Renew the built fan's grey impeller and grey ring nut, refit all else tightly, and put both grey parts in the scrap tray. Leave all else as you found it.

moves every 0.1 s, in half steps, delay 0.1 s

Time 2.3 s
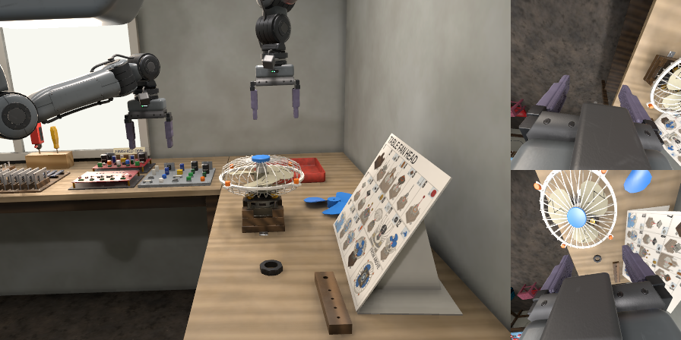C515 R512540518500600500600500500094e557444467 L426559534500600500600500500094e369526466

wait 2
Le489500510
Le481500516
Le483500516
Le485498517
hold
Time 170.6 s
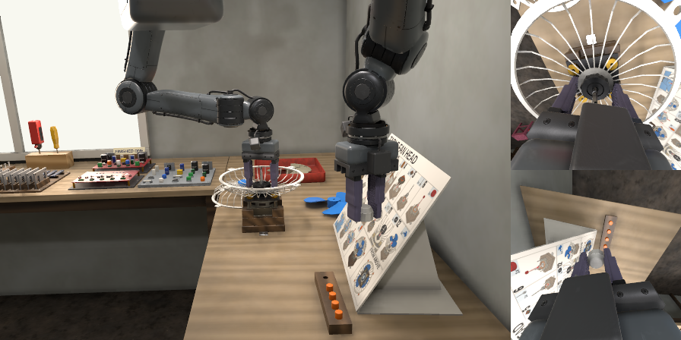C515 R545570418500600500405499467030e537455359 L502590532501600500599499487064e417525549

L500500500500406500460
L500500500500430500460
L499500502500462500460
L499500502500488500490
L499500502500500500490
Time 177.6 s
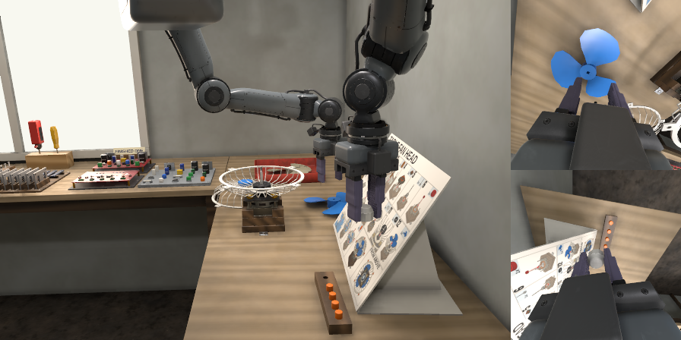C515 R545570418500600500405500467030e537455359 L557599561500600500407500464051e471524553

L514534508
L506522502
L500512500
L500506500
hold
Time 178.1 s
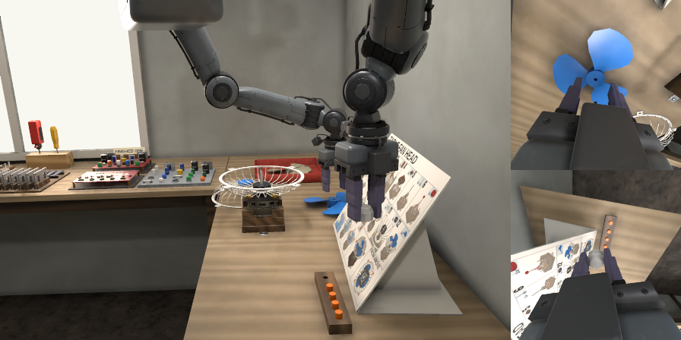C515 R545570418499600500405499467030e537455359 L559605562500600500407500465051e475523555

hold
hold
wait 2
L501510496
L502522492500502500500
L504530493
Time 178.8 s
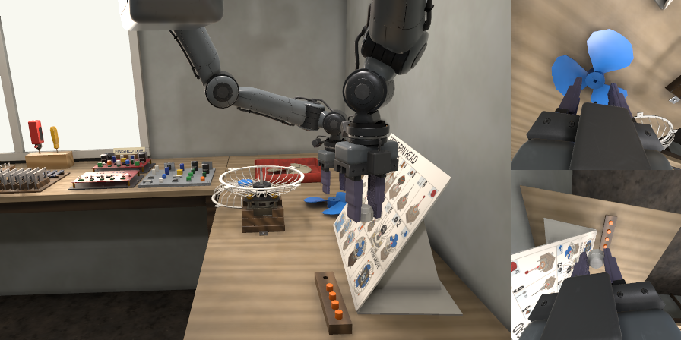C515 R545570418500600500405499467030e537455359 L559607562500600500406500465051e476522556

L503534495500502500500
L501532496
L501524498
L500514500
L500508500
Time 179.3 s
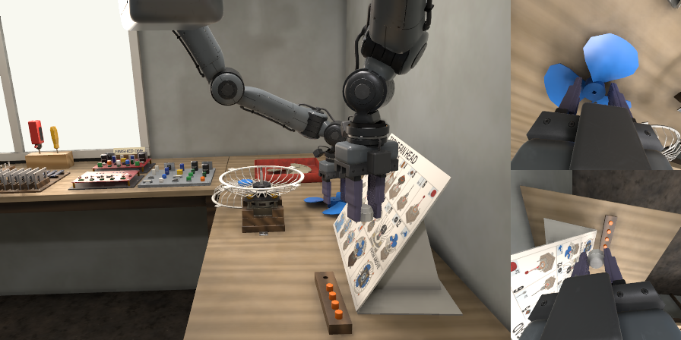C515 R545570418500600500405499467030e537455359 L560614561500600500406500466051e479520556

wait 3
L500500500500500500460
L500500500500500500460
L500500500500500500460
hold
L500500500500500500460
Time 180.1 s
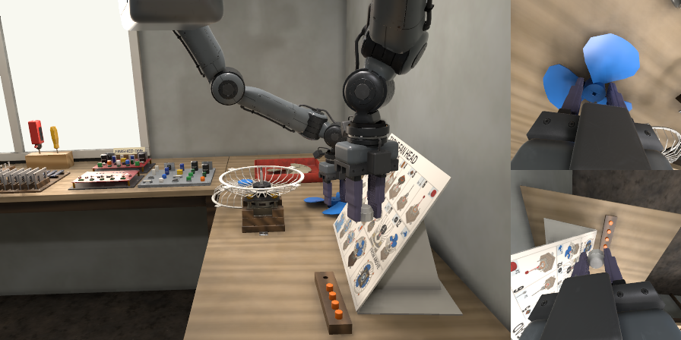C515 R545570418500600500405499467030e537455359 L560615561500600500406500466039e479520556

L500500500500500500490
L500494500500500500490
L500484500500500500490
L500470500
L497458497
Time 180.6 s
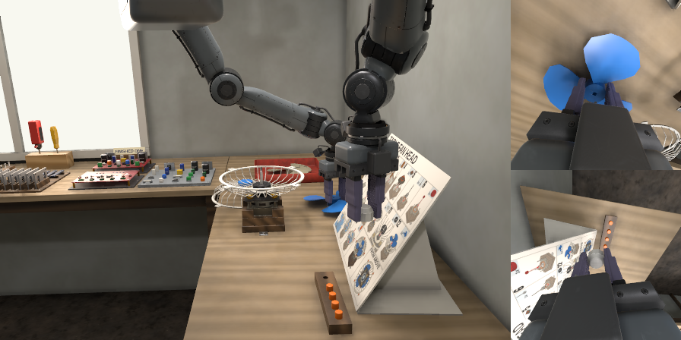C515 R545570418499600500405499467030e537455359 L560611561500600500406500466039e478521556

L493444494
L486430490499498502500
L483416487
L479408484500498500500
L468406479500496500500
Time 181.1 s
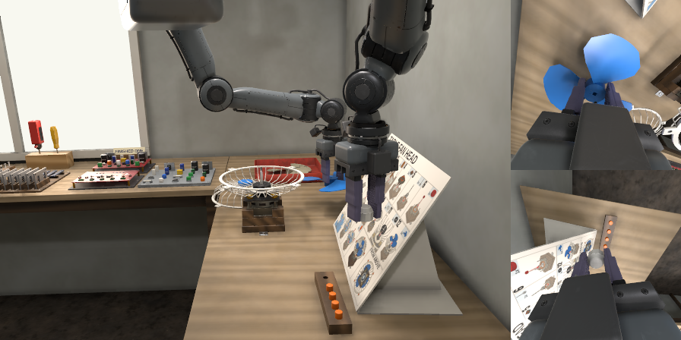C515 R545570418499600500405499467030e537455359 L556591558501600500406501465039e468526549

L456412470499494502500
L442430460499494502500
L428452450499492502500
L416470443499490502500
L413478438500490500500
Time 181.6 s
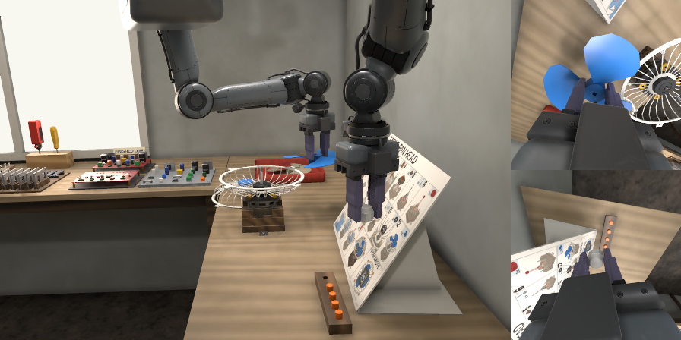C515 R545570418499600500405499467030e537455359 L539574547500600500409500458039e452529533

L415480438500490500500
L414480440499490502500
L416480441499490502500
L416482443499490502500
L423486449499492502500
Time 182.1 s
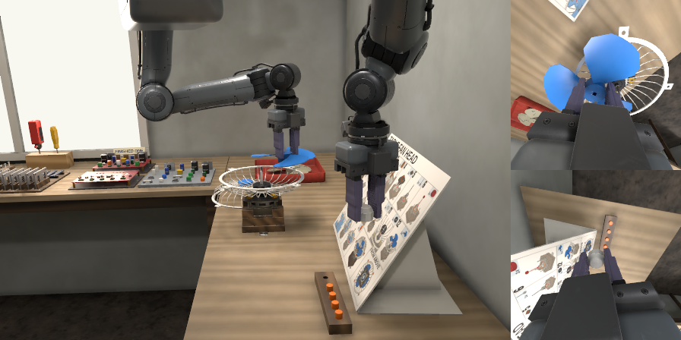C515 R545570418499600500405499467030e537455359 L515568530500600501414500449039e429527527

L435492456498494499500
L455500467498494499500e452490527
L472508480e470496534
L486510490e486498523
L495508495
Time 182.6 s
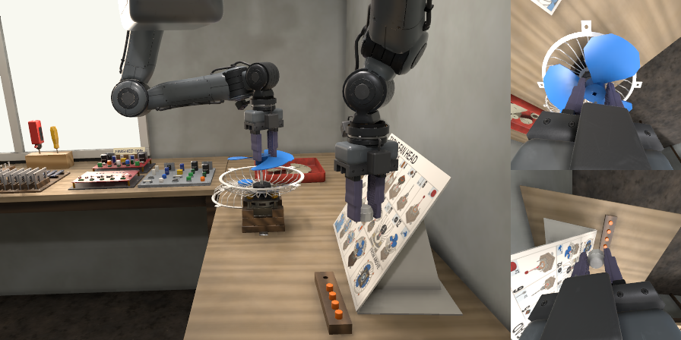C515 R545570418499600500405499467030e537455359 L504568523500600500416500446039e417525533

L501506498
hold
hold
hold
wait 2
L497500510
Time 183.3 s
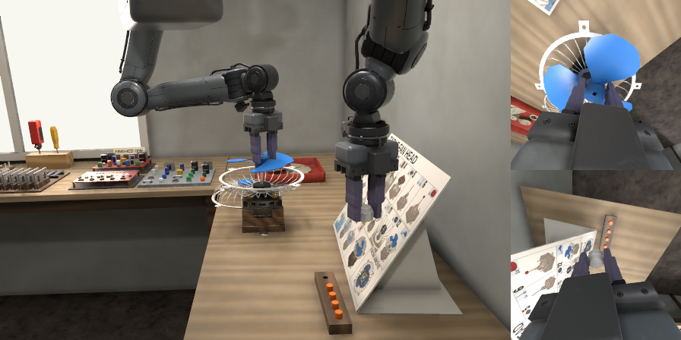C515 R545570418500600500405499467030e537455359 L504569522500600500416500446039e417525533

L497502518500498500500
L496502522
L498502522
L498502522502500501500
L499502520
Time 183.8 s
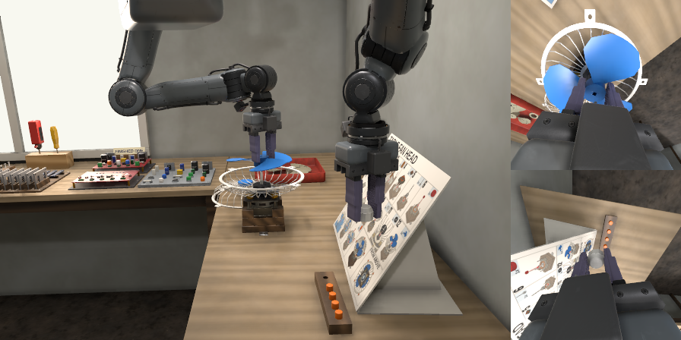C515 R545570418500600500405499467030e537455359 L503570528500600500417500445039e415524532

L498502514
L500500506
hold
L499500502
hold
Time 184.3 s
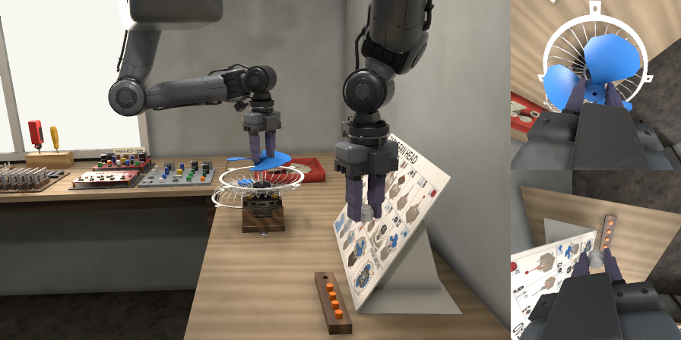C515 R545570418500600500405499467030e537455359 L503570530500600501417500445039e415524532

hold
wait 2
L502500501
L502504499
L502508499
L500510500
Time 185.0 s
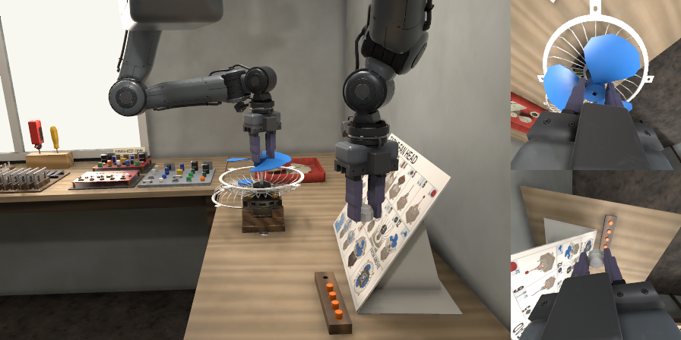C515 R545570418500600500405499467030e537455359 L503571530500600501416500445039e415524533

L500510500
L500510500
L500510500
L500510500
L500510500
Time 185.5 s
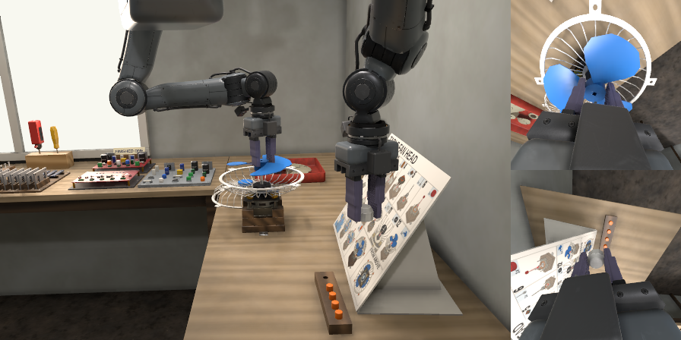C515 R545570418500600500405499467030e537455359 L503574530500600501417500445039e415525534

L500510500
L500510500
L500510500
L500512500
L500512500
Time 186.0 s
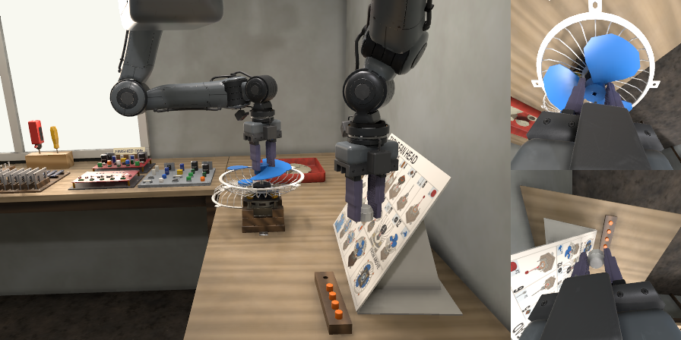C515 R545570418500600500405499467030e537455359 L503577530500600501416500445039e415525536

L500510500
L500510500
L500510500
L500510500
L500510500
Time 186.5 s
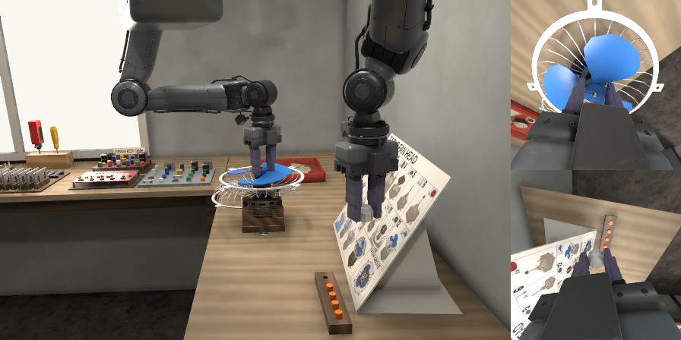C515 R545570418500600500405499467030e537455359 L503580530500600501416500445039e415525538

L500510500
hold
hold
L500502500500498500512
hold
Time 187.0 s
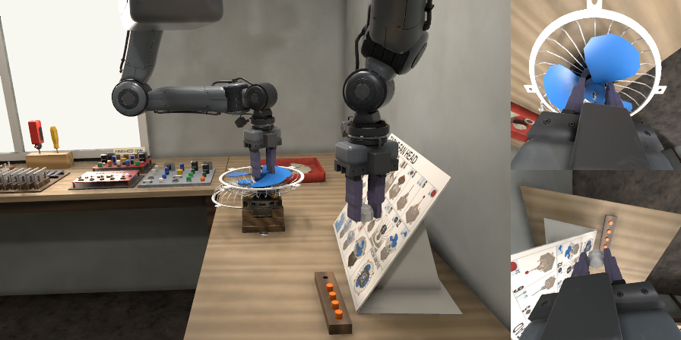C515 R545570418500600500405499467030e537455359 L503581530500600500417500445039e415525539

hold
hold
hold
hold
hold
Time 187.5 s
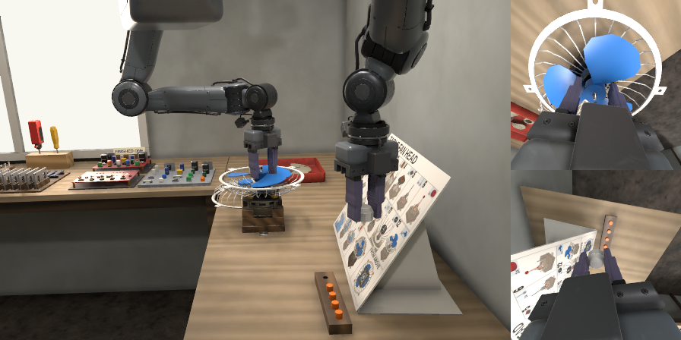C515 R545570418499600500405499467030e537455359 L503582530500600501417500444051e415525539

L500492500
L500484500
L500476500
L500472500
L500480500
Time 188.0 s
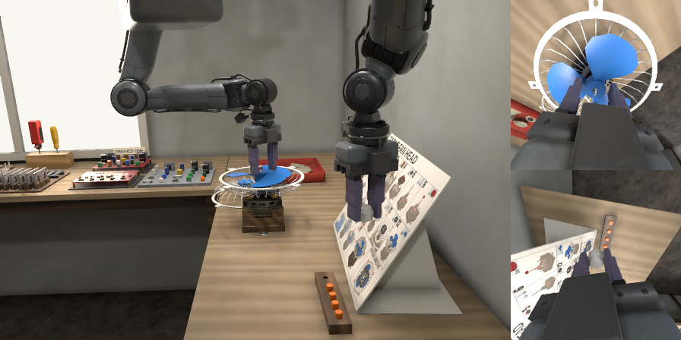C515 R545570418500600500405499467030e537455359 L503577530500600501417500444051e415525536

L500490500
L500498500498500499500
L500502500
L500504500
L500502500
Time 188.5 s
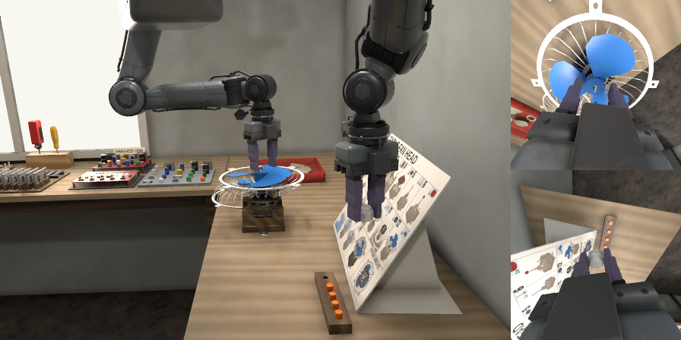C515 R545570418500600500405499467030e537455359 L503576530500600500417500444051e415524535

hold
hold
hold
R500492500e500492500 L500492500e502494499
R500478500e500478500 L500478500e502478499
R500462500e498464499 L500462500e501464498
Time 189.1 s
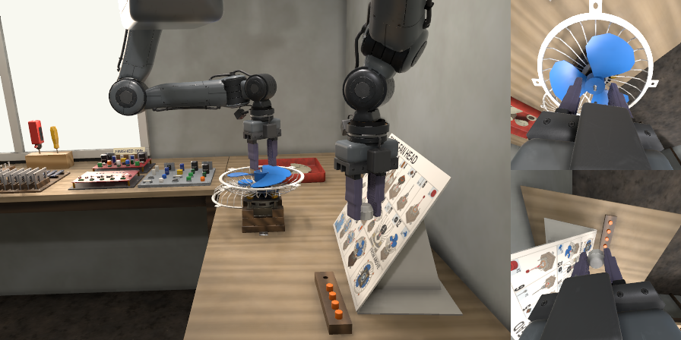C515 R545568418500600500405499467030e537453359 L503574530500600500417500444051e415522535

R500452500e497456497 L500452500e501458496
R500450500e497456497 L500450500e502458494
R500454500e500458500 L500454500e502458499
R500468500e505462503 L500468500e500460506
R500484500e507474506 L500484500e502472509
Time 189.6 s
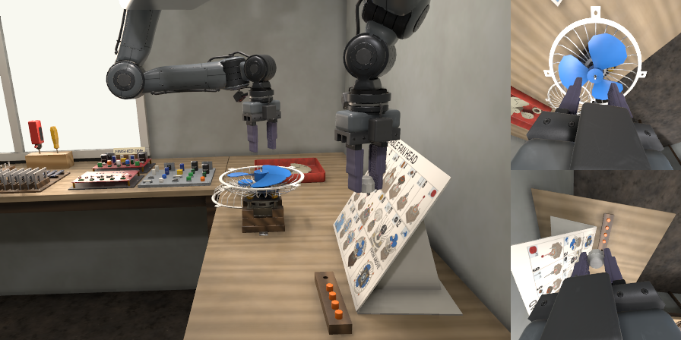C515 R545556418500600500405499467030e536441359 L503562530500600500417500444051e415511534

Le501490504
R500500500
L500500500
hold
hold
B498507505
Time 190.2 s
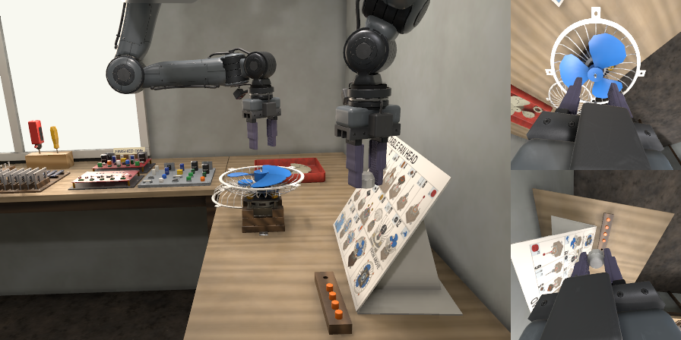C515 R545555418500600500405499467030e537440359 L503561530500600500417500444051e415510535

B494520517
B490535530
B486545538
B484549541
B485546538
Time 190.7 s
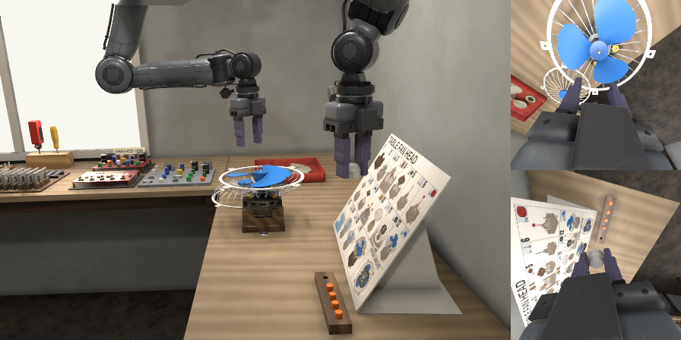C515 R540555440500600500409499459030e538440384 L488561548500600500423500437051e397510545

B489536531
B493521519
hold
hold
hold
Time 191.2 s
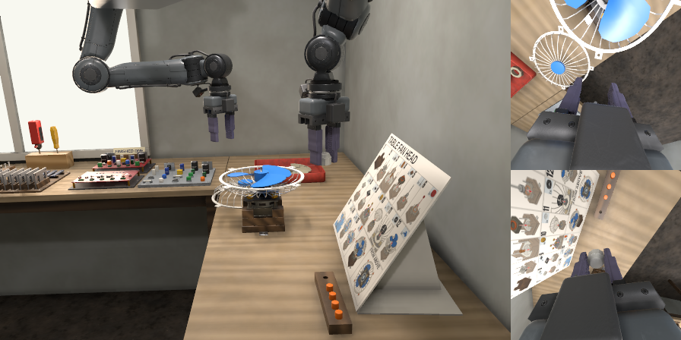C515 R534555458500600499413499451030e537440398 L474561561500600500428500431051e386510550

hold
hold
hold
hold
Le505500487
